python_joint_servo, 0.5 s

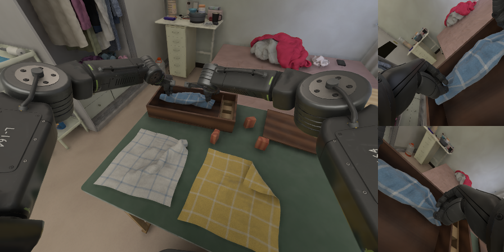R joints 99 7 -114 62 64 -58 80, 700 -24 72, 13 -2 -99, 98 -17 13, 3, tips 14 28 104, 19 50 104, 6 37 105, -8 36 48, -18 35 44. L joints 100 24 -118 62 83 -35 39, 731 154 72, 12 -2 -99, -98 17 -13, 0, tips 13 -28 104, 20 -41 105, 5 -38 105, -8 -35 48, -18 -35 44. Torso joints 568. Base. Camera 135 8 479, 69 6 -72, 9 -100 0
right.servo_j([1.727, 0.116, -1.984, 1.075, 1.112, -1.018, 1.389])
right.gripper.move(0.003)
right.move_thumb(0.014, 0.028, 0.104)
right.move_index(0.019, 0.050, 0.104)
right.move_middle(0.006, 0.037, 0.105)
right.move_ring(-0.008, 0.036, 0.048)
right.move_little(-0.018, 0.035, 0.044)
left.servo_j([1.749, 0.427, -2.053, 1.075, 1.442, -0.618, 0.681])
left.gripper.move(0.000)
left.move_thumb(0.013, -0.028, 0.104)
left.move_index(0.020, -0.041, 0.105)
left.move_middle(0.005, -0.038, 0.105)
left.move_ring(-0.008, -0.035, 0.048)
left.move_little(-0.018, -0.035, 0.044)
torso.move(0.568)
base.move(0.000, 0.000, 0.000)

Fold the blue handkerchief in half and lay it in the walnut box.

right.servo_j([1.676, 0.150, -1.954, 1.176, 1.242, -1.095, 1.364])
right.gripper.move(0.000)
right.move_thumb(0.013, 0.033, 0.102)
right.move_index(0.019, 0.051, 0.104)
right.move_middle(0.005, 0.035, 0.103)
right.move_ring(-0.008, 0.035, 0.048)
left.servo_j([1.725, 0.486, -2.059, 1.196, 1.519, -0.761, 0.649])
left.move_thumb(0.013, -0.035, 0.102)
left.move_index(0.018, -0.039, 0.104)
left.move_middle(0.005, -0.034, 0.104)
left.move_little(-0.018, -0.034, 0.044)
torso.move(0.569)
